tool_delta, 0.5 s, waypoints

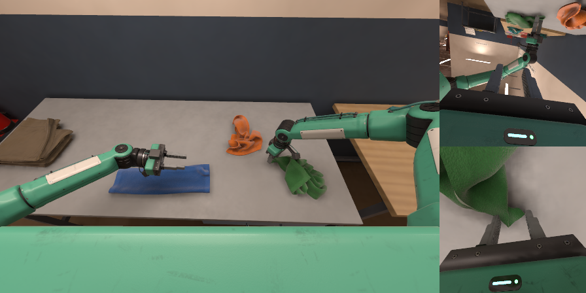R 271 714 437, 1 100 -1, -79 0 -61, 46. L -141 542 315, 99 17 -1, 1 1 100, 36. Base. Head 0 54. Camera 1541, 0 81 58, 100 0 0

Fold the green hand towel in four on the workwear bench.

R500499504499500499500 L499499500500501500500 B500500500
